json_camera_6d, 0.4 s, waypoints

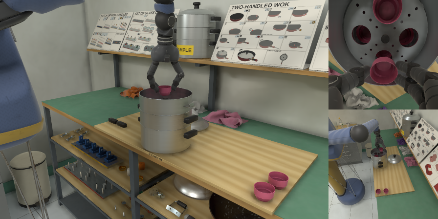R 3 -98 1044, 0 88 48, -100 1 -2, 48, tips 0 -36 177, 15 34 179, -15 34 178. Camera 473, 0 -95 -31
{"arm": {"position": [0.003, -0.098, 1.044], "rotation": [0.026, 0.481, -0.876, -1.000, 0.011, -0.023], "gripper": 0.048, "thumb": [0.000, -0.036, 0.177], "index": [0.015, 0.034, 0.179], "middle": [-0.015, 0.034, 0.178]}}

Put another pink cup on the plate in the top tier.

{"arm": {"position": [0.003, -0.061, 1.056], "rotation": [0.026, 0.483, -0.875, -1.000, 0.012, -0.023], "gripper": 0.044, "thumb": [0.000, -0.034, 0.177], "index": [0.015, 0.032, 0.178], "middle": [-0.015, 0.031, 0.178]}}
